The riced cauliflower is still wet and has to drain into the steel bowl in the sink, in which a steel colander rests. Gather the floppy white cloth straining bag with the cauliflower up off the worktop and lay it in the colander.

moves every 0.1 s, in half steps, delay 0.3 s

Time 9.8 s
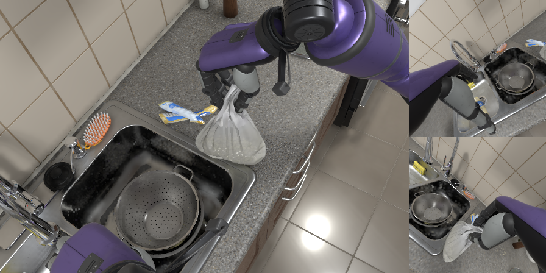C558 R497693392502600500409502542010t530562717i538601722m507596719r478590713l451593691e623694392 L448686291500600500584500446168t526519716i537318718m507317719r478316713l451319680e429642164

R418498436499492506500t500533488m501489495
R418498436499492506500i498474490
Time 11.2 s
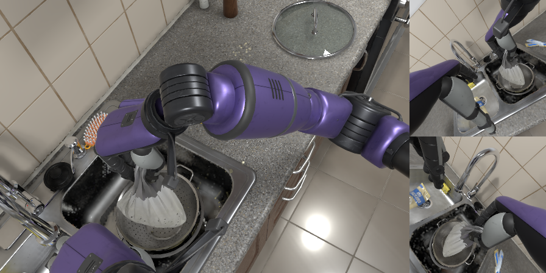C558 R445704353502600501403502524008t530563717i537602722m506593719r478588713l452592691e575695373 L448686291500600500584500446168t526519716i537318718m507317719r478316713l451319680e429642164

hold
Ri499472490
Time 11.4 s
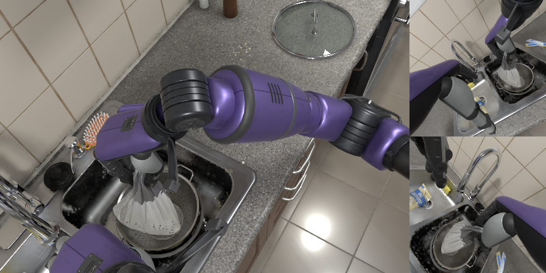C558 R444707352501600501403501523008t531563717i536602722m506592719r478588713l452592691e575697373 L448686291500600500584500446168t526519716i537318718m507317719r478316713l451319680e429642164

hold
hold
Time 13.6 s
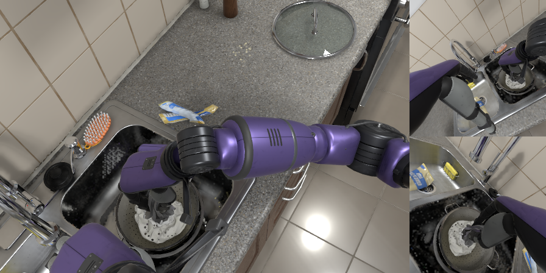C558 R444754354500600500403500523006t533564717i538603723m506590718r478588713l452592691e589721371 L448686291500600500584500446168t526519716i537318718m507317719r478316713l451319680e429642164

R503530498
R502526499
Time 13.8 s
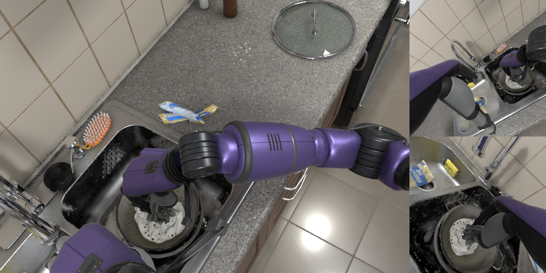C558 R443759354500600500403500523005t533564717i538602723m507589718r478588713l452592691e590724370 L448686291500600500584500446168t526519716i537318718m507317719r478316713l451319680e429642164

R502518499t498533488
hold
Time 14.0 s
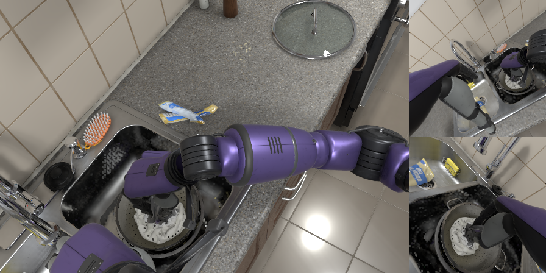C558 R444762354500600500403500523005t532565717i539602723m507589718r478588713l452592691e592726369 L448686291500600500584500446168t526519716i537318718m507317719r478316713l451319680e429642164

hold
Rm501493497
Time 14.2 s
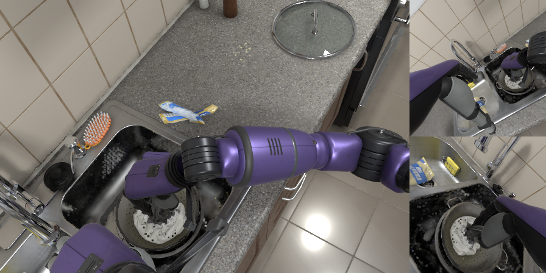C558 R443763354499600500403500523005t532565717i539602723m507589718r478588713l452592691e592726369 L448686291500600500584500446168t526519716i537318718m507317719r478316713l451319680e429642164

Ri496470489
hold
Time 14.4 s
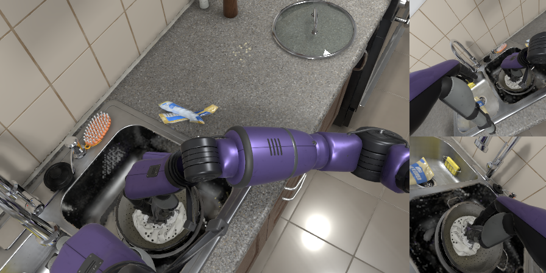C558 R443763354499600500403499523005t532565717i539602723m507589718r478588713l452592691e592726369 L448686291500600500584500446168t526519716i537318718m507317719r478316713l451319680e429642164

hold
hold
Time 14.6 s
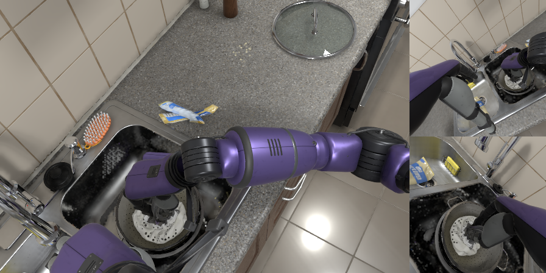C558 R443763354499600500403499523005t532565717i539603723m507589718r478588713l452592691e592727369 L448686291500600500584500446168t526519716i537318718m507317719r478316713l451319680e429642164

Rm501492496
R502498499500500500500
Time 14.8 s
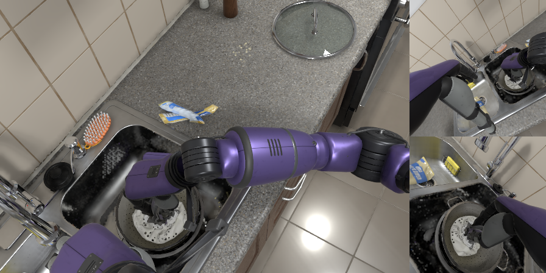C558 R443763354499600500403500523005t531565717i538603723m507590719r478588713l452592691e592727369 L448686291500600500584500446168t526519716i537318718m507317719r478316713l451319680e429642164

hold
hold
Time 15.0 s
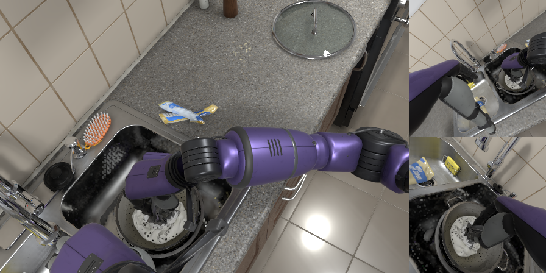C558 R443763354500600500403500523005t531565717i538603723m507589719r478588713l452592691e592727369 L448686291500600500584500446168t526519716i537318718m507317719r478316713l451319680e429642164

hold
R502498499t499533488
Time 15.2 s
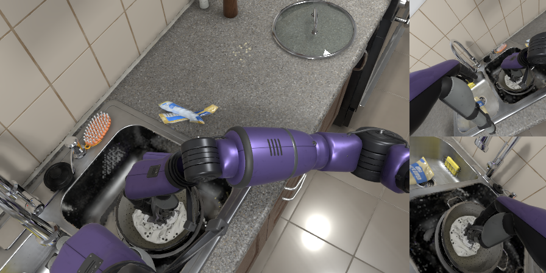C558 R443763354499600500403499523005t531565717i538603723m507589718r478588713l452592691e592727369 L448686291500600500584500446168t526519716i537318718m507317719r478316713l451319680e429642164

hold
hold
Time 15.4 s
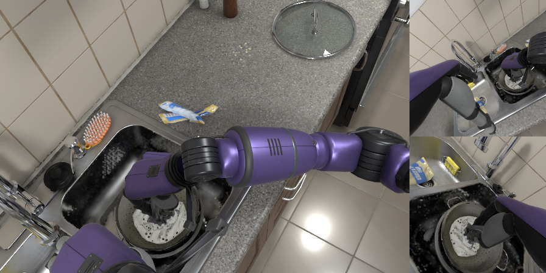C558 R443763354499600500403499523005t531565717i538602723m507589718r478588713l452592691e592726369 L448686291500600500584500446168t526519716i537318718m507317719r478316713l451319680e429642164

hold
hold
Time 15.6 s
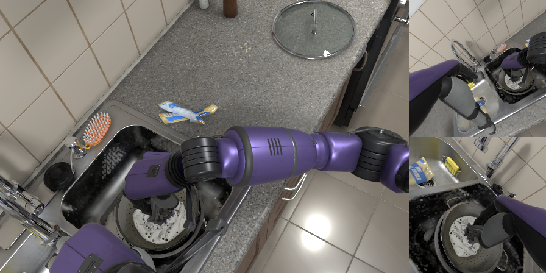C558 R443763354499600500403499523005t531565718i538602723m507588718r478588713l452592691e592726369 L448686291500600500584500446168t526519716i537318718m507317719r478316713l451319680e429642164

R502498499
hold
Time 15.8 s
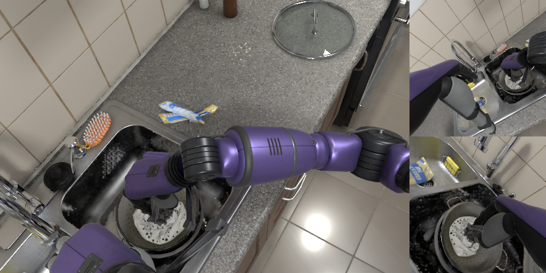C558 R443763354499600500403500523005t530564718i538602723m507588718r478588713l452592691e592726369 L448686291500600500584500446168t526519716i537318718m507317719r478316713l451319680e429642164

hold
hold
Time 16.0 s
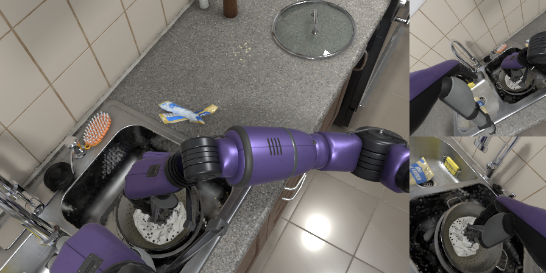C558 R443763354500600500403500523005t529564718i538602723m507588718r478588713l452592691e592726369 L448686291500600500584500446168t526519716i537318718m507317719r478316713l451319680e429642164

Rt501531488i498473490m501495497r500502500l499502500
Rt500514495i499489495m500507500r499513501l499511501
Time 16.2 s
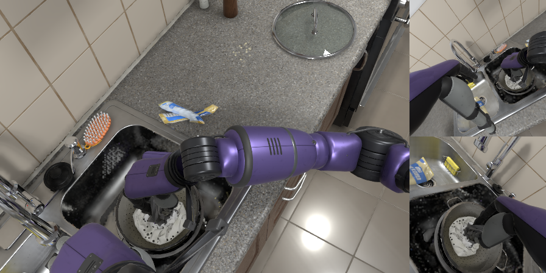C558 R443763354500600500403500523005t528564718i538602723m507589718r478588713l452592691e592726369 L448686291500600500584500446168t526519716i537318718m507317719r478316713l451319680e429642164

Rt499489499i499508497m500525501r500521500l498525501
Rt498477500i498519497m500531502r500525500l500531500
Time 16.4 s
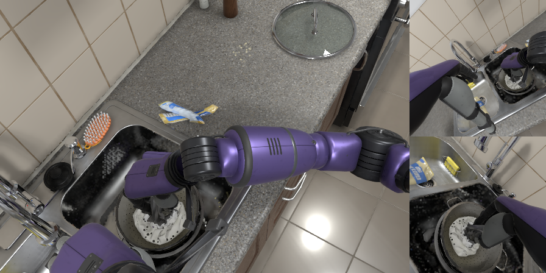C558 R443763354500600500403500523005t528564718i538602723m507589718r478588713l452592691e592726369 L448686291500600500584500446168t526519716i537318718m507317719r478316713l451319680e429642164

Rt499474501i498520498m500526501r501516499
Rt499479501i499519499r500514500l501511499
